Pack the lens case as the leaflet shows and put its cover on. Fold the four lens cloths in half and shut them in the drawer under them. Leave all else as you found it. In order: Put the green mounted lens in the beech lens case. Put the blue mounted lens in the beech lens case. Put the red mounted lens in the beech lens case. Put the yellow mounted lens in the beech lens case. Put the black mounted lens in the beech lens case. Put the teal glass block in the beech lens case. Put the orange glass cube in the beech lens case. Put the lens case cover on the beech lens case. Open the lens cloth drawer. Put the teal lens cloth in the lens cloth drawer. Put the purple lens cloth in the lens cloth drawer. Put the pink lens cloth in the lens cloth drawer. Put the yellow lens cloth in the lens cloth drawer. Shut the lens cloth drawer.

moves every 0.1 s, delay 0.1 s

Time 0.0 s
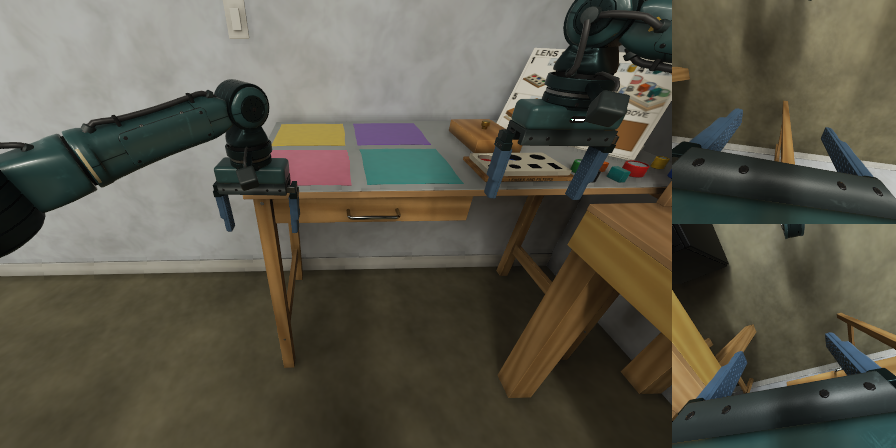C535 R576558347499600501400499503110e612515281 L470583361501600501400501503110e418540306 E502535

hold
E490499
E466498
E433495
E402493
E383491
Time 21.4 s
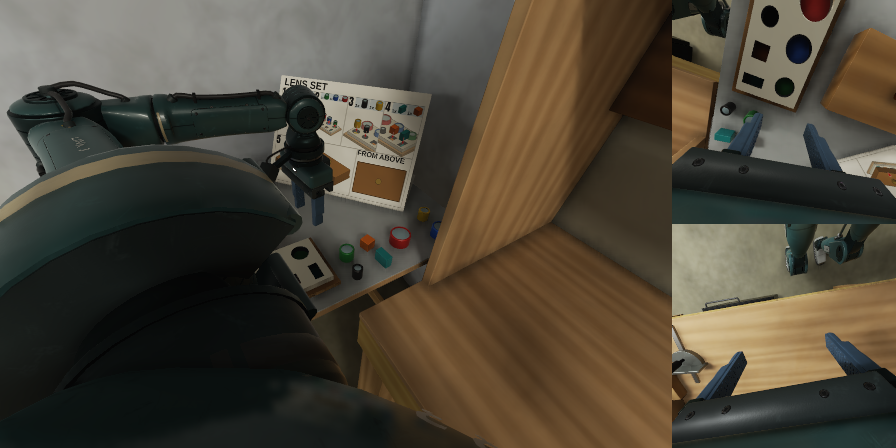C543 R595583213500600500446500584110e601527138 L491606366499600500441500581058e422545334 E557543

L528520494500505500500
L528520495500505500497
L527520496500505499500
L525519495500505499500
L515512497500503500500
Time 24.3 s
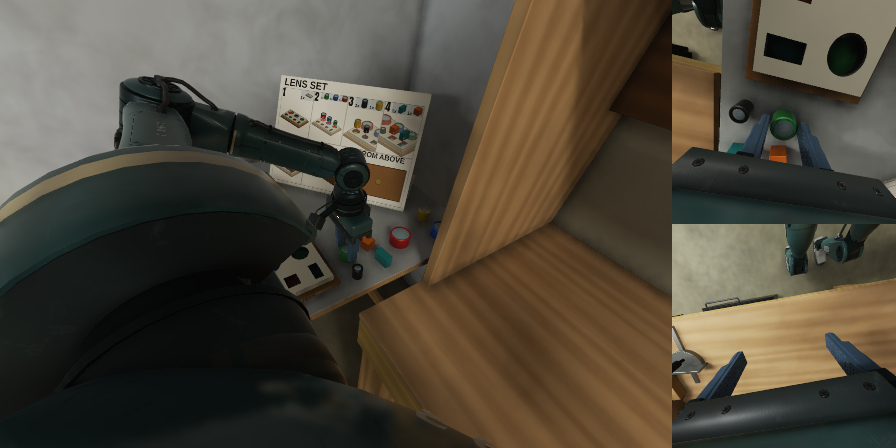C543 R595583213500600500446500584110e601527138 L510630362500600500451500587038e442546348 E557543

hold
L500500500500500500495
hold
hold
hold
L499490499500500500505
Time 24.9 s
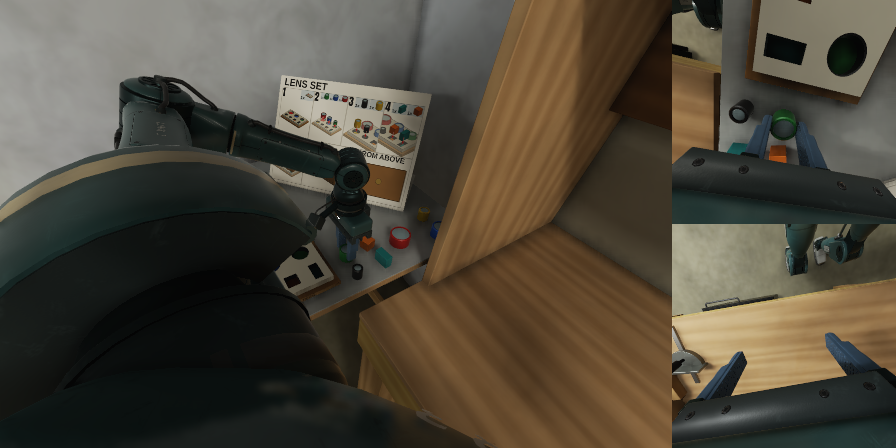C543 R595583213500600500446500584110e601527138 L510630362500600500451500587033e442546348 E557543

L499481499
L499477499
L496479499
L484487498
L472496498500500499500
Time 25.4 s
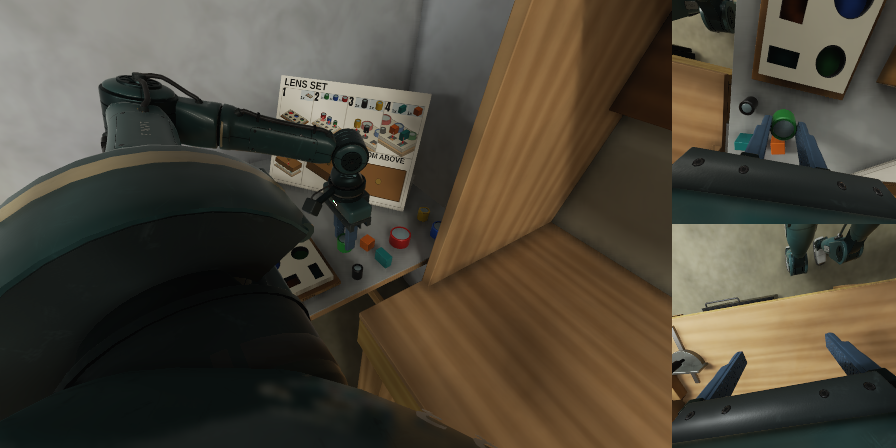C543 R595583213500600500446500584110e600527138 L508620361500600500451500587033e438545346 E557543

L466500498
L466501497e472500478
Re501503500 L467500497e474501477
L468500498e477500478
L476505499
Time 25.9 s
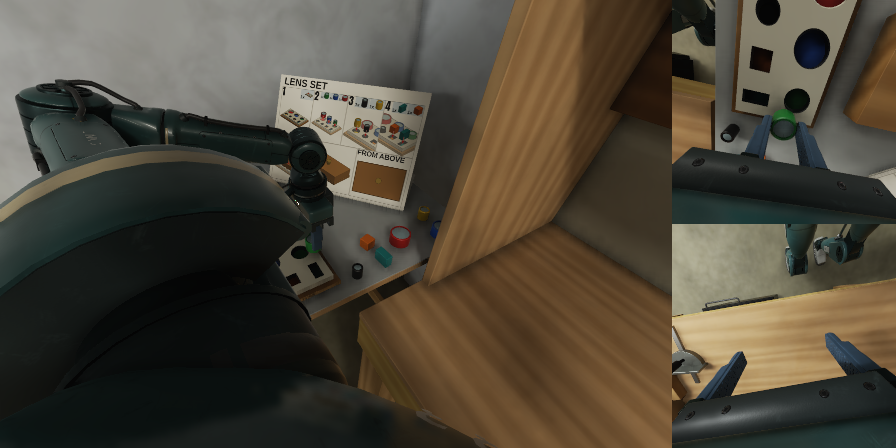C543 R595583213500600500446500584110e601528138 L489620360501600500451500587033e423544335 E557543

L485509498
L493505499500500501500
hold
hold
hold
L499502501
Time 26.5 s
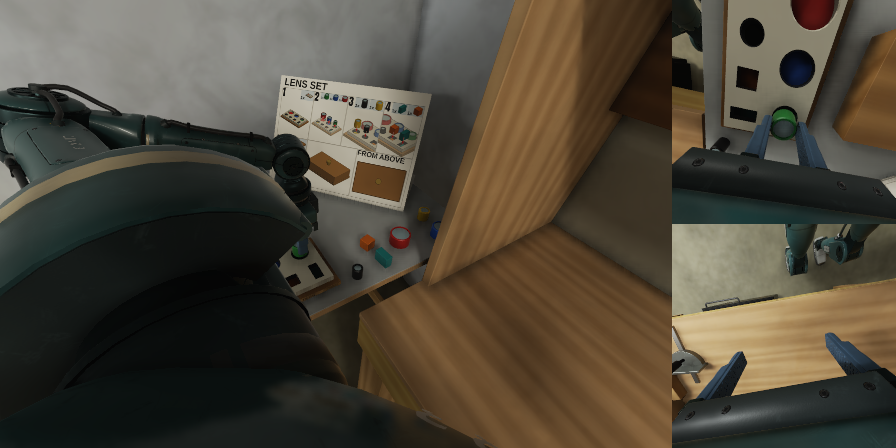C543 R595583213500600500446500584110e601528138 L483622360500600500451500587033e419543330 E557543

L498503501
L498505500
L499506500
L500506500
L500506500
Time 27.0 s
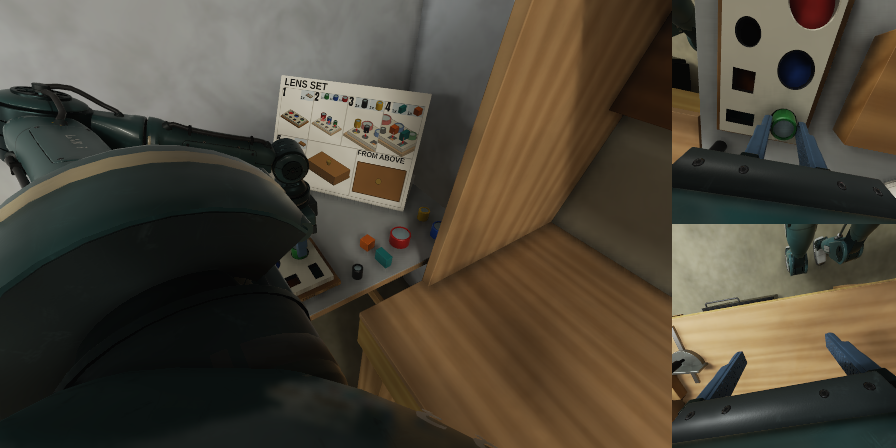C543 R595583213500600500446500584110e601528138 L483625360500600500451500587033e419543330 E557543

L500507500
L500506500
L500503500
hold
hold
L500503500500500500514
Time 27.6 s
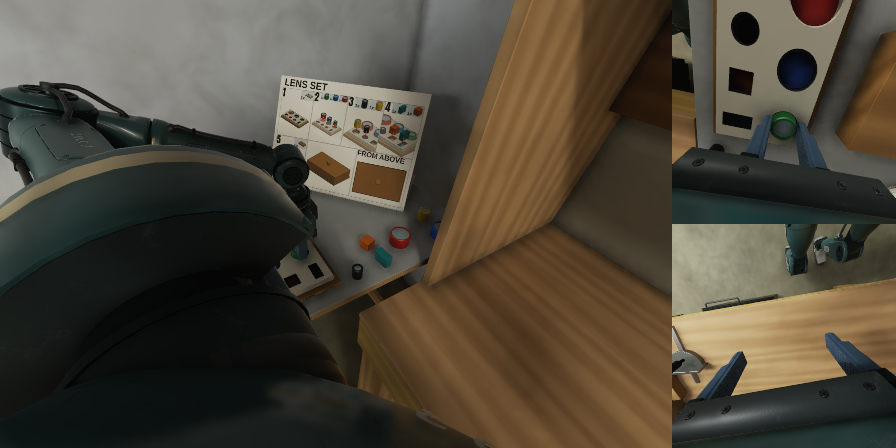C543 R595583213500600500446500584110e601528138 L483627360500600500451500587033e420543331 E557543

hold
hold
hold
hold
hold
L501490500
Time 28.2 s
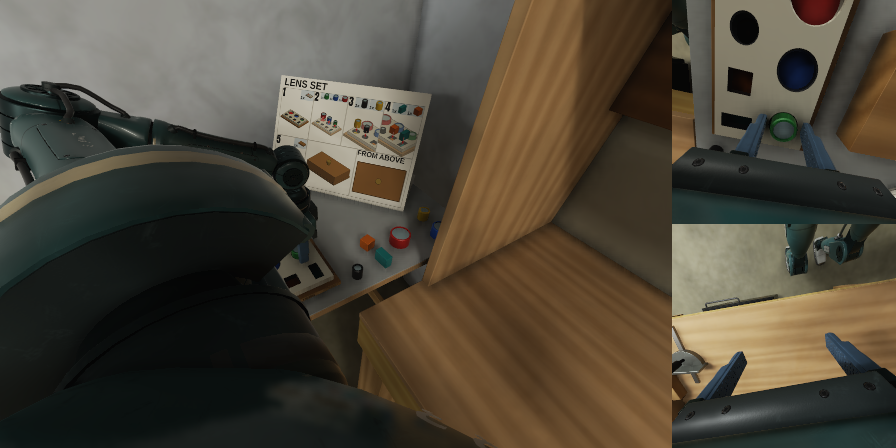C543 R595583213500600500446500584110e601528138 L483628360500600500451500587047e420543331 E557543

L501480501
L502477501
L504479502500501499500
L514487505500506498500
L524495508500512497503
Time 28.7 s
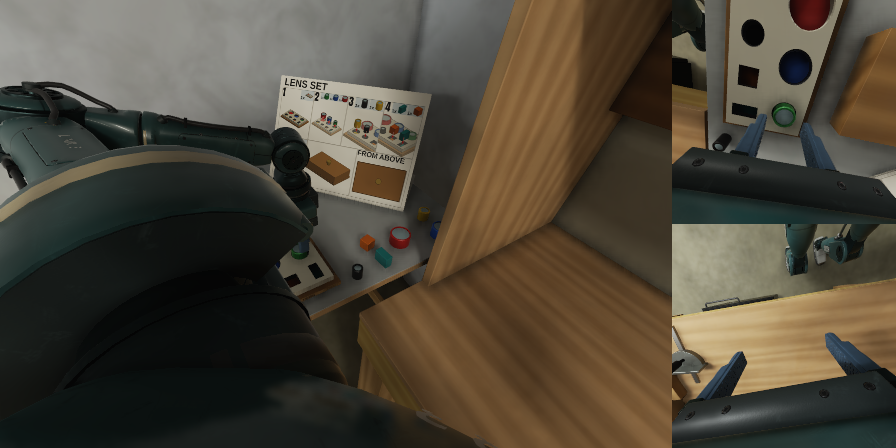C543 R595583213500600500446500584110e601528138 L484619360501600500451500587047e418543329 E557543

L529498509500514496500
L529498510500514496500
L528498509500514496500
L529498509500514496500
L529498509500514496500
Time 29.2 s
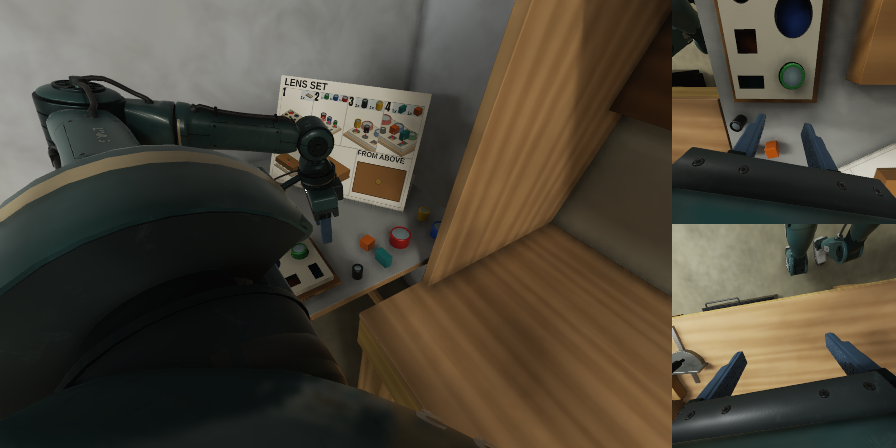C543 R595583213500600500446500584110e601528138 L499617365507600499475503597050e427544338 E557543

L529498509500514495503
L529498509500514495500
L528499509500514496500
L529499509500514496500
L529498509501514496500
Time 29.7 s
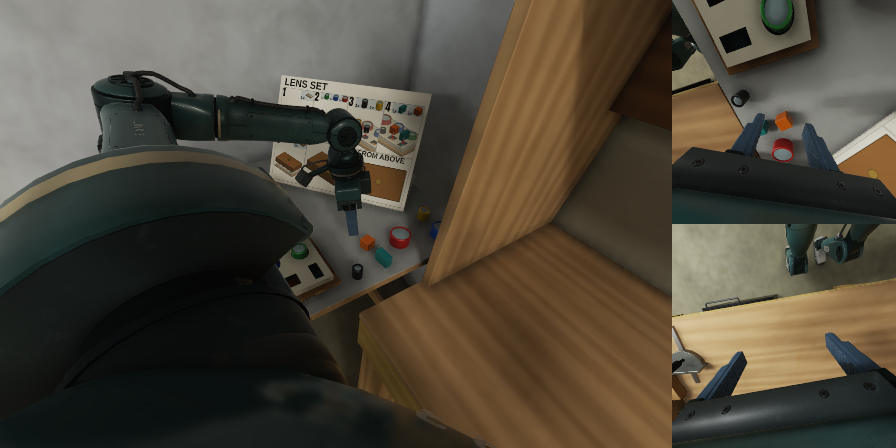C543 R595583213500600500446500584110e601528138 L515616370515599496503504600053e439544346 E557543

L528498509501514496500
L528498509500514496504
L529498508500514496500e524498510
L529498508500514496503e525496510
L528497509500514495500
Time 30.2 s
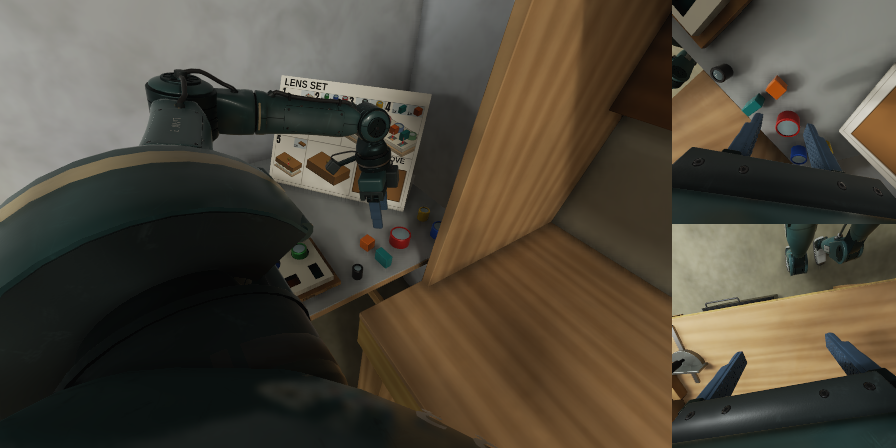C543 R595583213500600500446500584110e601528138 L531615375520598492530502595057e452545352 E557543

L528498509500513496500
L527502506500509497500
L528505504500505498500
L527506504500503499500
L527506504500503499500
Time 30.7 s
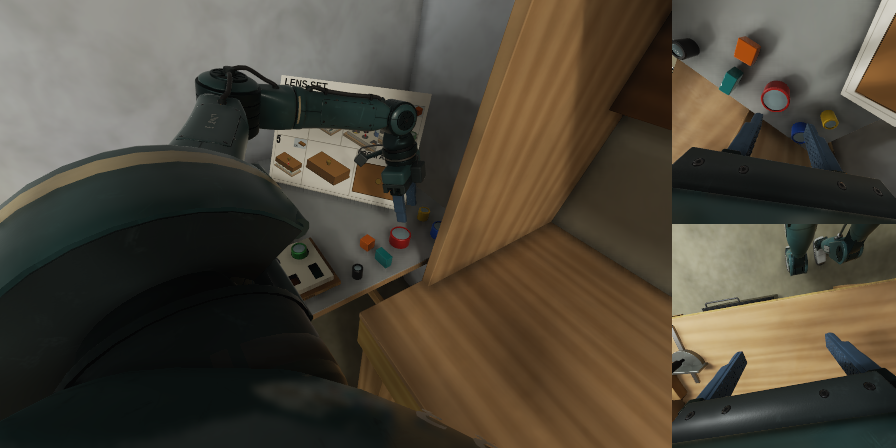C543 R595583213500600500446500584110e601528138 L547615379524596487549500587058e467546356 E557543

L527507504500503499500
L527507504500503499500
L527506504499503499500
L525506503499503499500
L516503502
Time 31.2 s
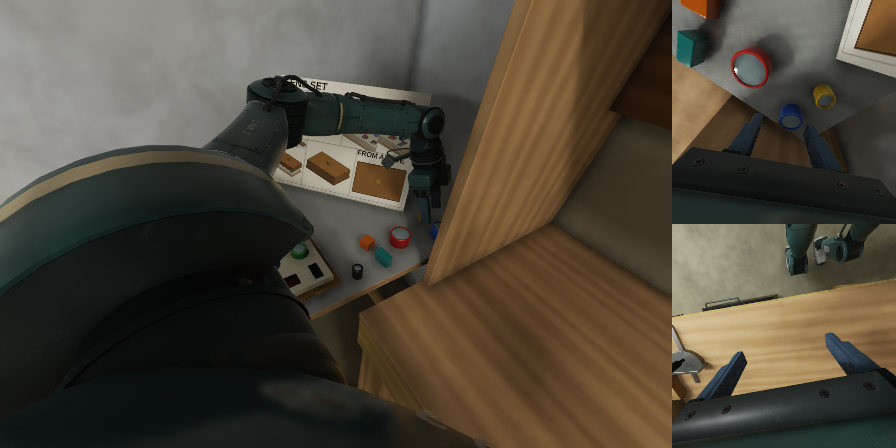C543 R595583213500600500446500584110e601528138 L562618381525596484554500584058e483549356 E557543

hold
L499500500501500500500
L499500500
hold
L501501500
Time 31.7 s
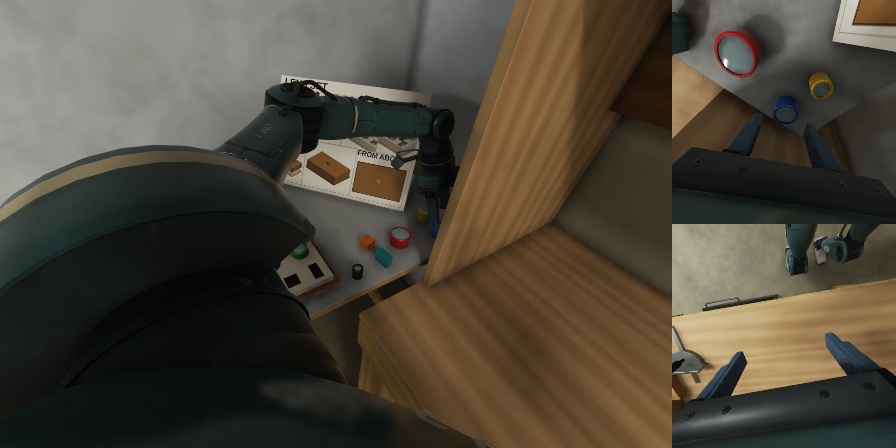C543 R595583213500600500446500584110e601528138 L566619382525595484555499583058e488550356 E557543

L502507500
L503514499
L503516499
L503516500e507503498
L502513500e507503499
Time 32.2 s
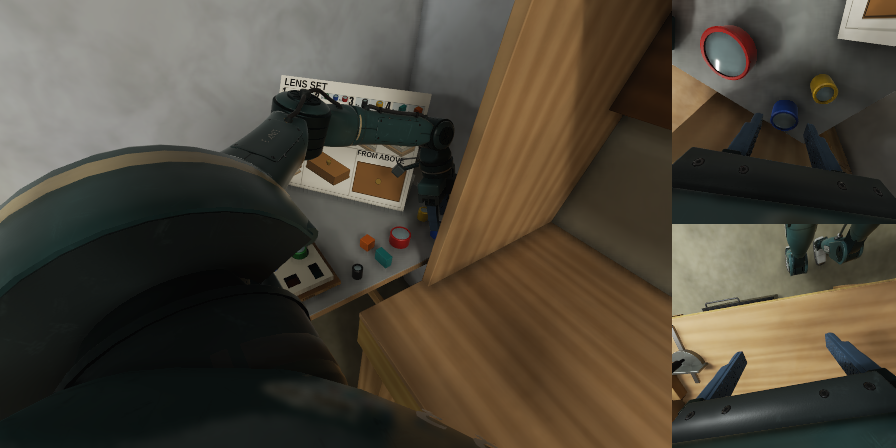C543 R595583213500600500446500584110e601528138 L567625382525595484555500583058e490553355 E557543

L501509500
L501507499
L501507500
L500505500
hold
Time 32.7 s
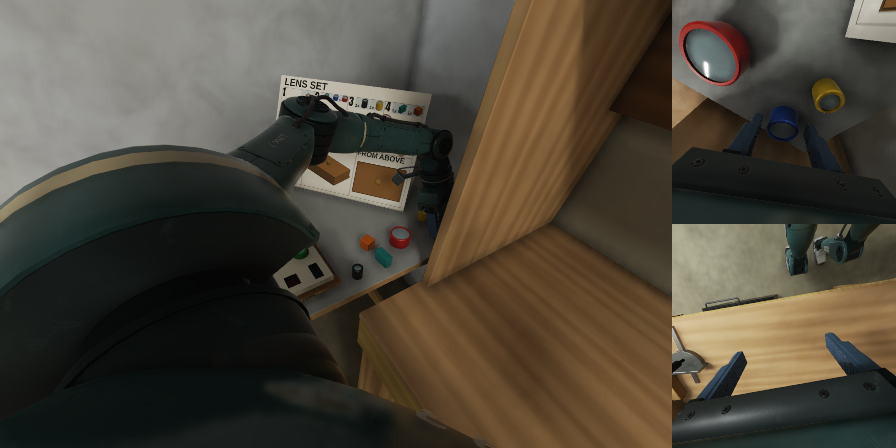C543 R595583213500600500446500584110e601528138 L568630382525596484555499583058e492554355 E557543

hold
hold
L500500500500500500495
hold
L500500500500500500495
hold
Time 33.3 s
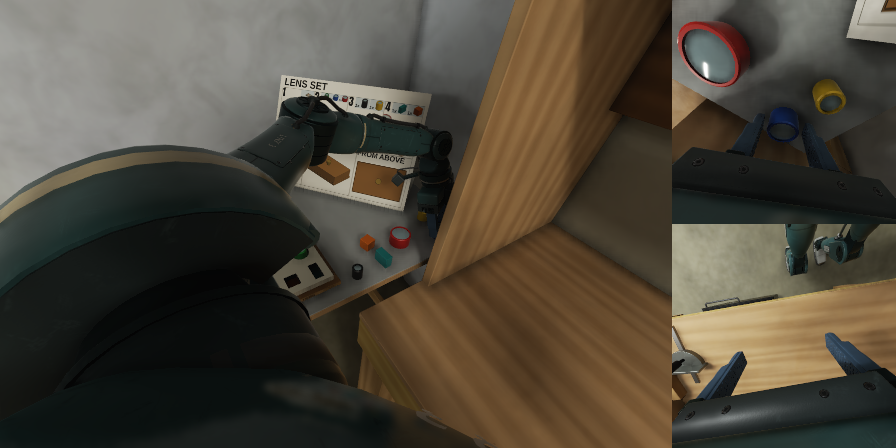C543 R595583213500600500446500584110e601528138 L568630381525595484555499583049e492555355 E557543

L500500500500500500495
hold
L500500500500500500495
hold
hold
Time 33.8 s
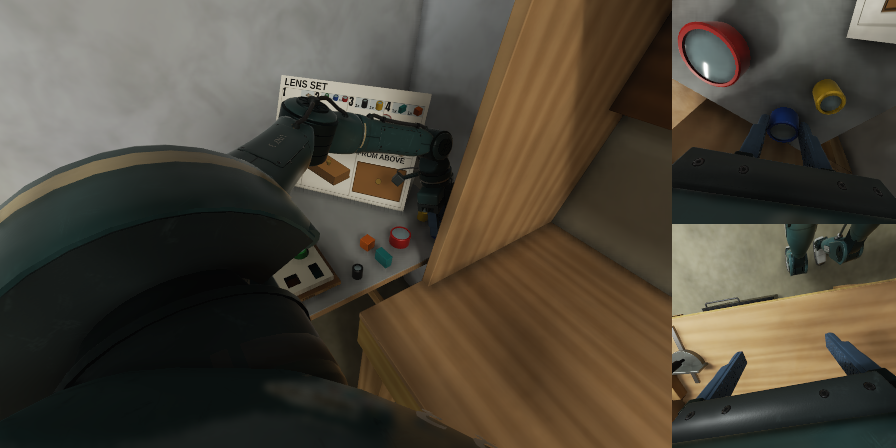C543 R595583213500600500446500584110e601528138 L568630381525595484555499583041e492555355 E557543

hold
L500500500500500500495
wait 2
L499492501
L497483502
L497480502
L497481502
L497481502499500501500
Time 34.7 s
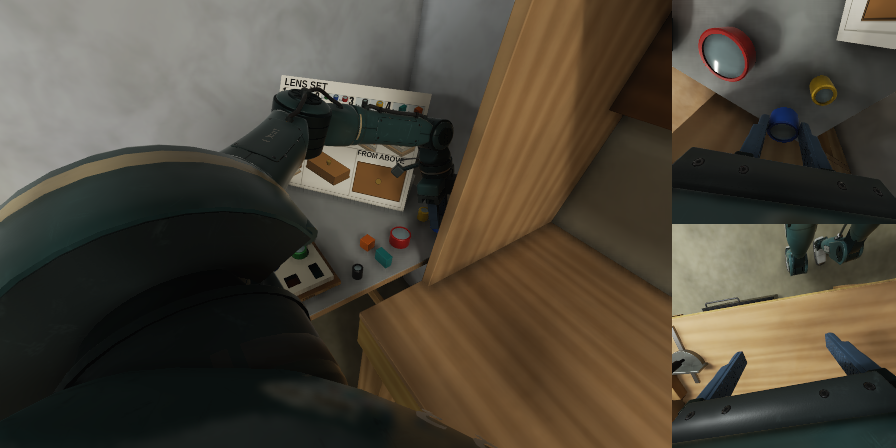C543 R595583213500600500446500584110e601528138 L567623382525595484555499583041e490552355 E557543

L495482501
L482487498
L468493494e465490504
L462496493
L462496493
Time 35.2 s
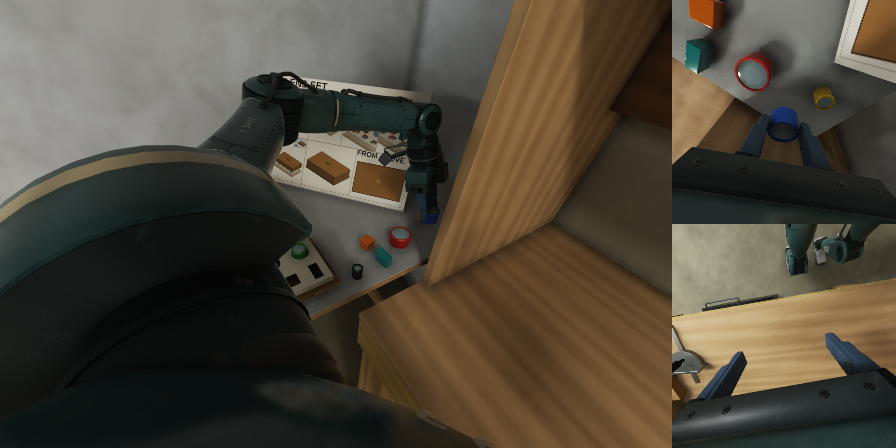C543 R595583213500600500446500584110e601528138 L556616381524596484555500583041e480548357 E557543

L462496493
L461496493
L461496492
L462497492
L463499490
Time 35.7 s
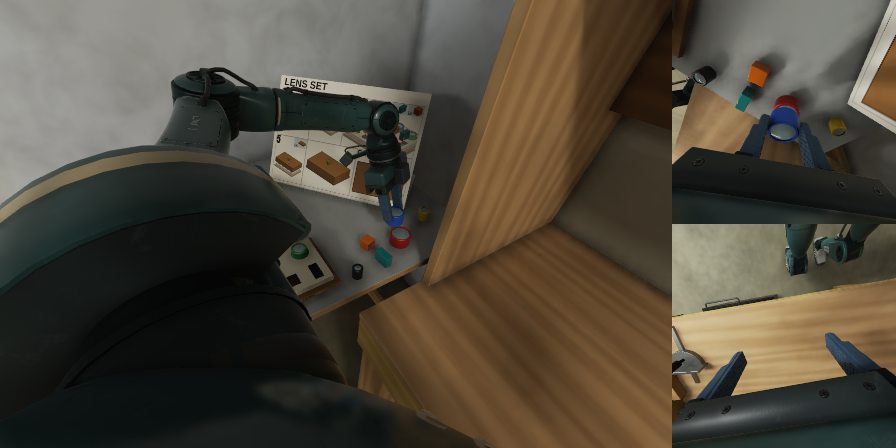C543 R595583213500600500446500584110e601528138 L535614377525596484555500583041e458546354 E557543

L463500487
L463500485
L463501485
L463501485
L463501486
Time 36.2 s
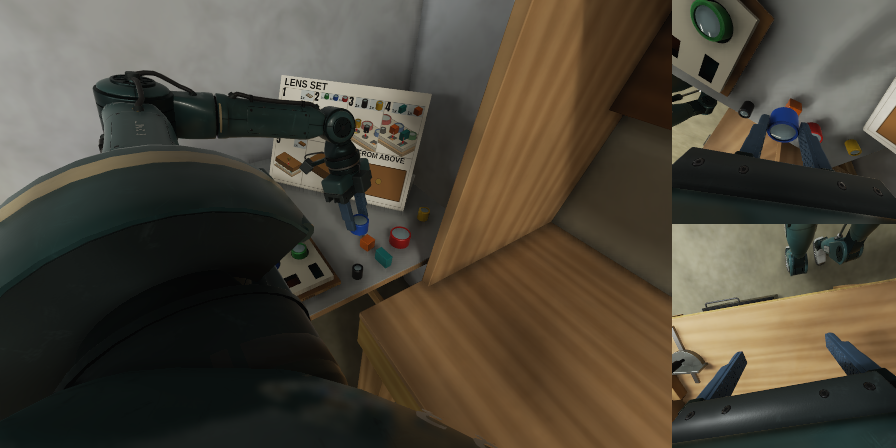C543 R595583213500600500446500584110e601528138 L514615369524596484555500583041e438544346 E557543

L463501486e468499477
Re499497500 L463501485e470500474
L463501485e471499473
L463501486
L463501486
